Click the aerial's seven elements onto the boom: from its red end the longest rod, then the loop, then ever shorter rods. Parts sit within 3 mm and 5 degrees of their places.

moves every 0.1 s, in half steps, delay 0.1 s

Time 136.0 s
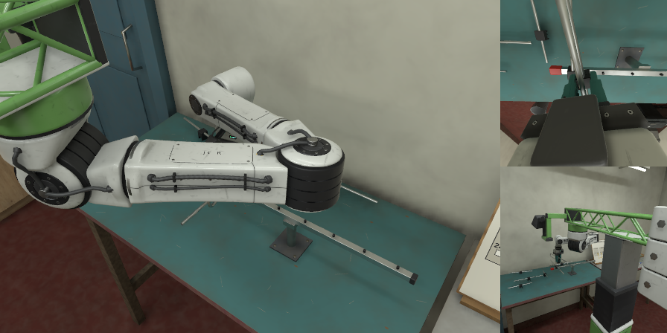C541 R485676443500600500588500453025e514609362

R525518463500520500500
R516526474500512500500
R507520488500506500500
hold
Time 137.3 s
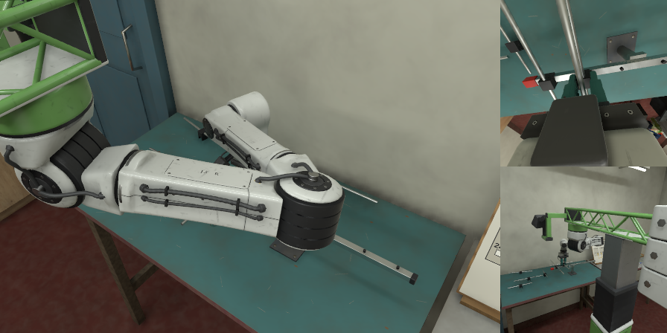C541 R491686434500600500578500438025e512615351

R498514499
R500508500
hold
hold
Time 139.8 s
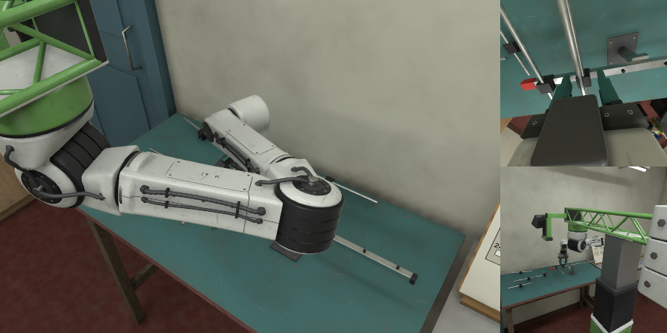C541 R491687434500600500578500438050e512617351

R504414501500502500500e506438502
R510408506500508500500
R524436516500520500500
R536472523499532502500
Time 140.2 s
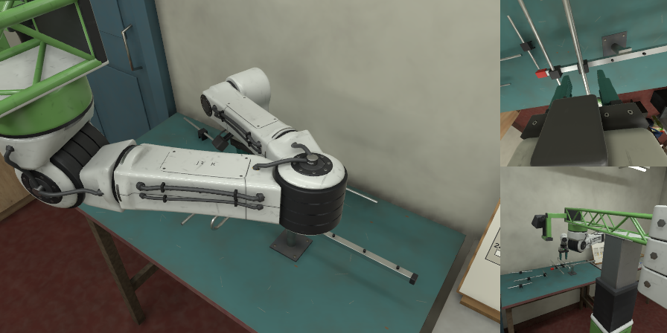C541 R493670435501600501576500434050e513606351

R543494527499538502500
R544498530500538500500
R542500529500538500500
R543500527500538500500
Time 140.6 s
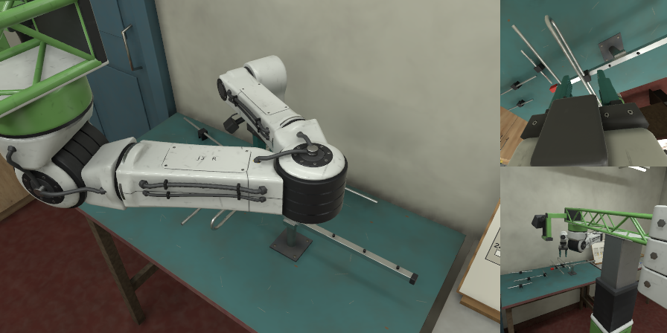C541 R502668441500600500555500417050e513605355

R546500526500538500500e503494525
R546500526501538498500
R543498527501538498500
R542500529500538500500
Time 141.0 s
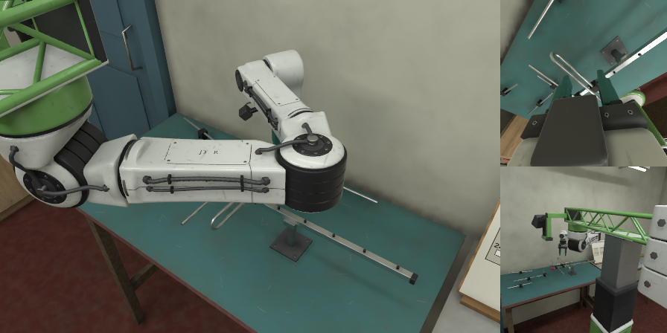C541 R512668446500600500529500404050e514604360

R545500528500538500500
R545502528500536500500
R543514527501536498500
R543530527501538498500
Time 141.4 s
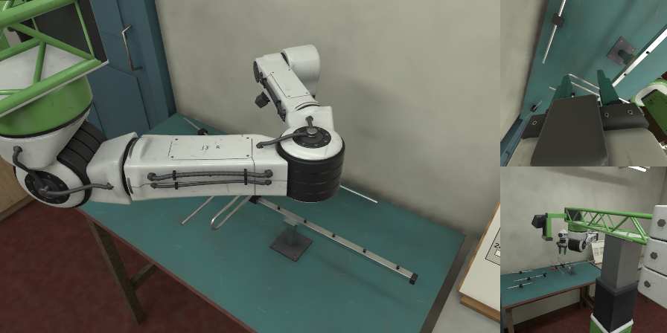C541 R521669453499600500502500400050e515605366

R543548527500538500500e499524536
R545560528500538500500e497530540
R543566527501538498500e496536539
R543568527501538498500e493538540
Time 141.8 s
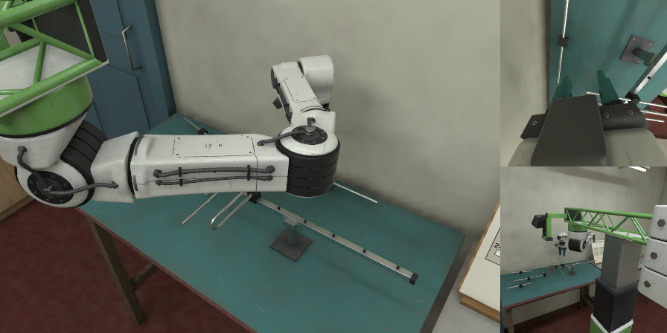C541 R531680458499600500474499404050e514611374

R545566528501538498500
R543568527501536498500
R538564523501532498500
R534558522501528498500
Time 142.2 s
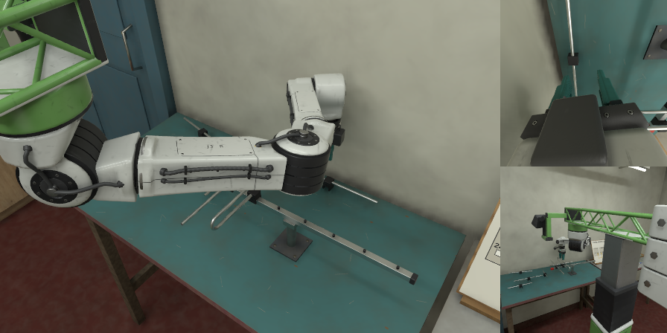C541 R540694464500600499449499414050e512619383

R524550516501520498500
R513542510501512498500
R505524504503506499500
hold
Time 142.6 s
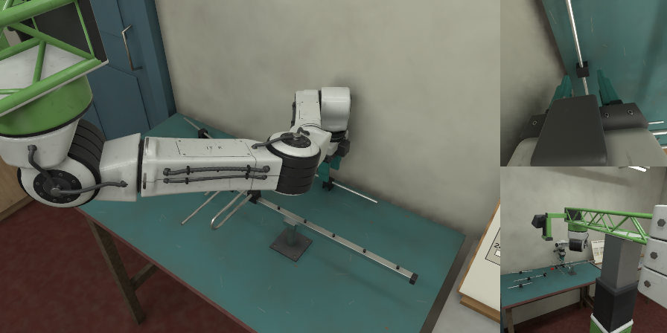C541 R544704467500600500438500422050e509626391

R500498500500500500500
hold
hold
R503520499e497504503
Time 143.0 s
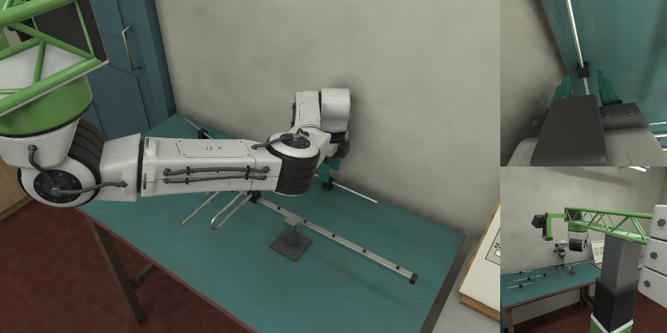C541 R544704467500600500437500422050e509627391

R503538499e494514510
R501542498e492520510
R501532498e493516506
R500518500
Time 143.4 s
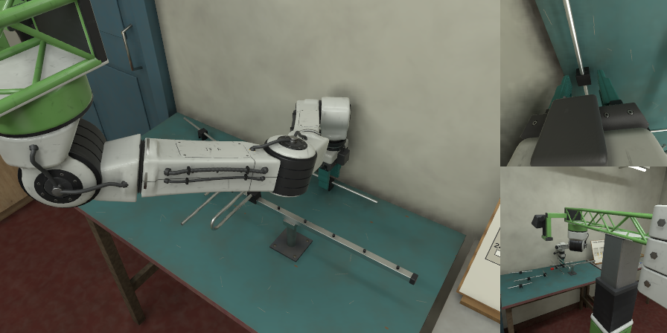C541 R545711467500600500437500422050e508629392

hold
hold
R500500500500500500460
R500500500500500500460
R500498500500500500460
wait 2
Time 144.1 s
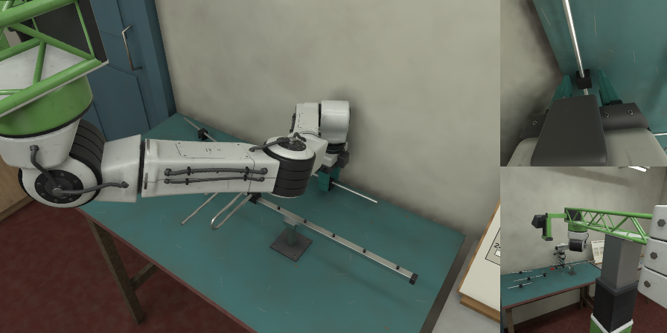C541 R545713467500600500437500422050e508630393

R498500499500500500460
R498500499500500500465
hold
hold
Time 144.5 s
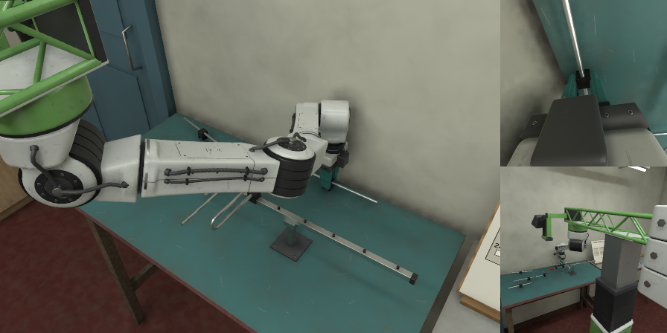C541 R545713467500600500437500422026e508630393

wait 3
R501472498
R499440497500498500500
R493410491500490500500e519452467
R485398483500484500500e522442459
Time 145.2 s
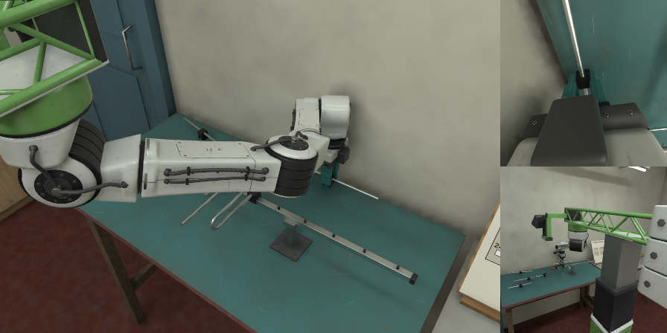C541 R545707467500600500438500422025e509628391

R483392478500480500500e520438454
R479392477499476502500e515440455
R475400471499470502500e514444458
R472414468499466502500e509452454
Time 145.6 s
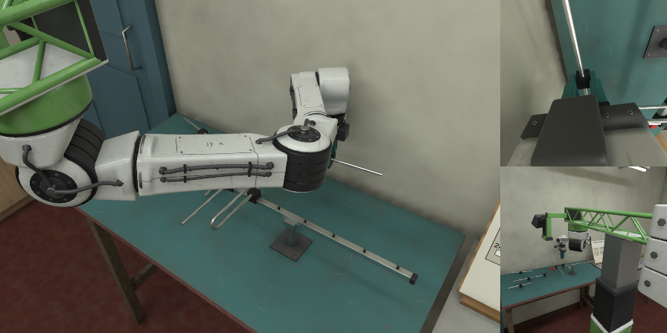C541 R541685463501600500449501414025e513615382

R469448464499464502500e506470457
R467478464499462502500
R468496462499462502500
R468498462500462500500
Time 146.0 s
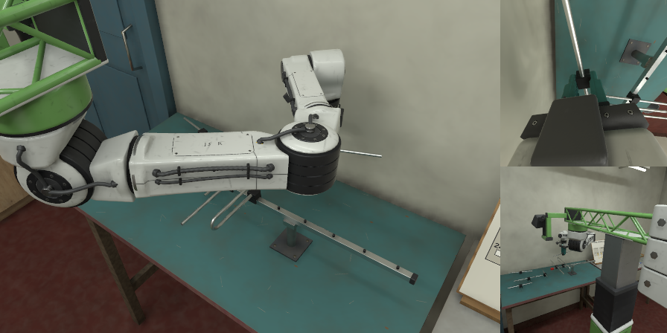C541 R535673455500600500474500404025e514609372

R466500461500462500500
R466500461500462500500e498494456
R468500462500462500500e497492458
R470498462499462502500
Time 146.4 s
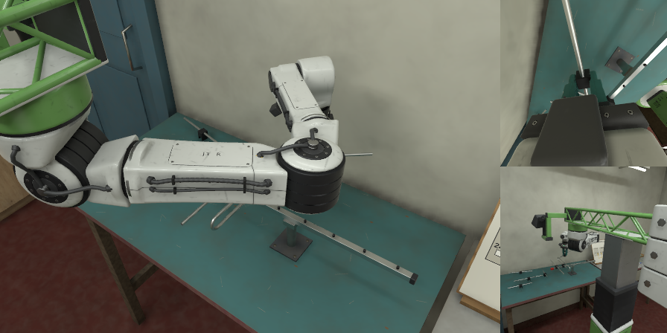C541 R527673447500600501502501400025e514608362

R468498462497462501500
R468498462498462499500
R468500462500462500500
R468502462499462502500
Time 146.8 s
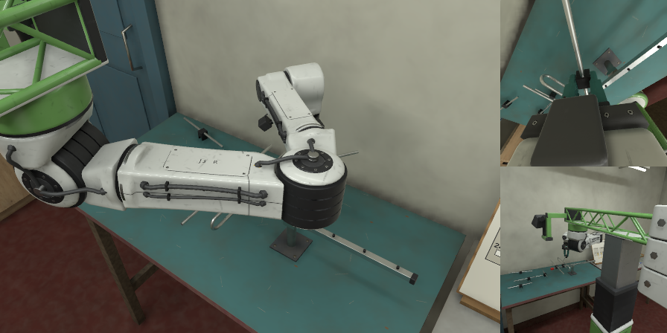C541 R521673439501600500530500405025e513607354

R468504462499462502500e492492465
R468506462500462500500
R468508462500462500500
R467512464500464500500
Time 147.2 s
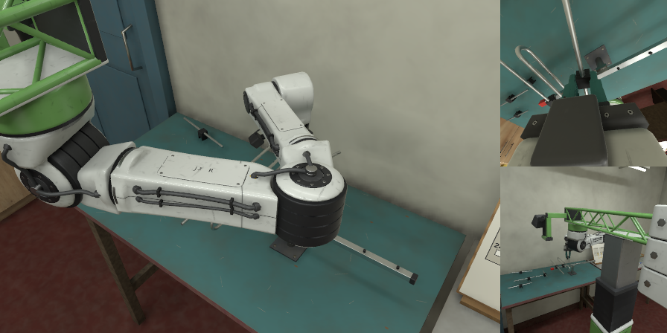C541 R514674431500600500555500417025e511607345

R470512467500466500500
R473514470499470502500
R481522478499478502500
R488528487500488500500
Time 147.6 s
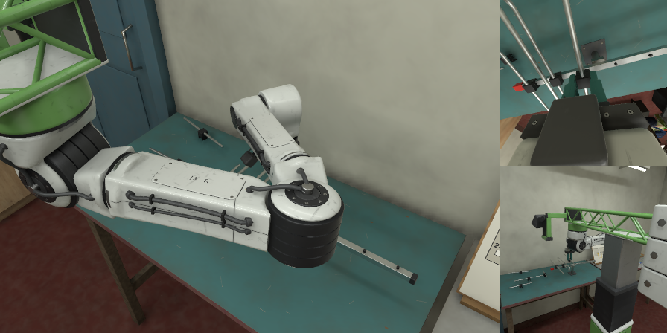C541 R507677424500600500574500433025e509608338

R494520493500494500500
hold
R500500500
hold
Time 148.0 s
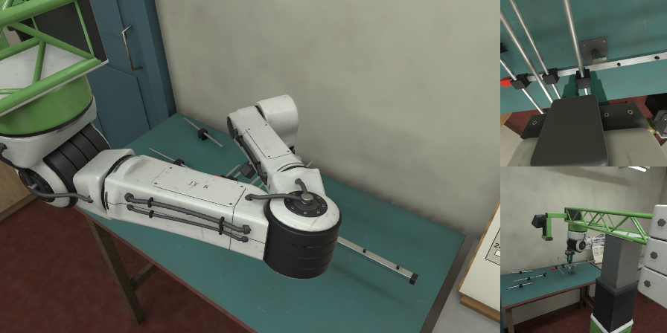C541 R506681422500600500579500438025e508610337

R500502500
R500508500
R502514501
R502518501
R500518500e500506504
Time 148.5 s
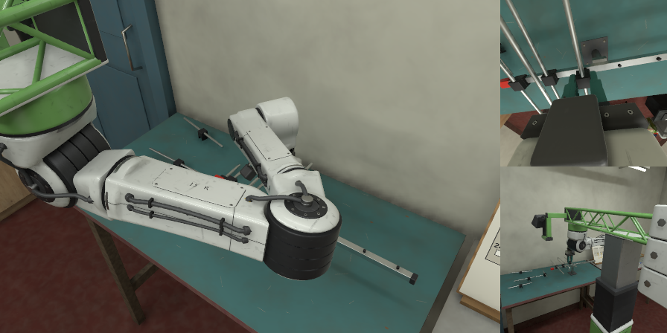C541 R506683422499600500578500438025e508612337

R500518500
R500516500
R500514500
R500514500
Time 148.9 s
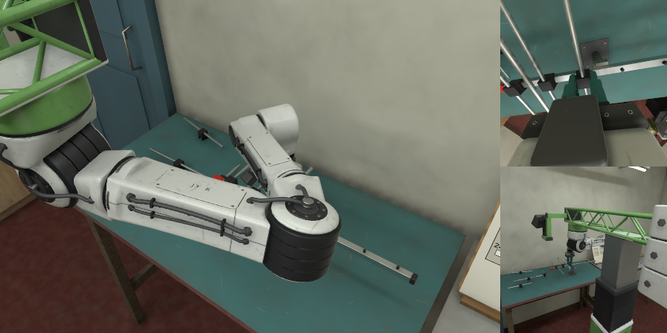C541 R506687422500600500578500438025e508613337

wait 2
R500502500
hold
R498504499
R498512499
R498520499
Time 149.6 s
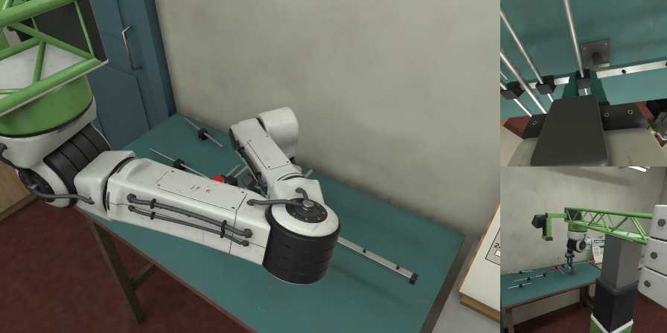C541 R506688422500600500578500438025e508615338

R498520499500500500500
R500516500
R500502500
R500490500
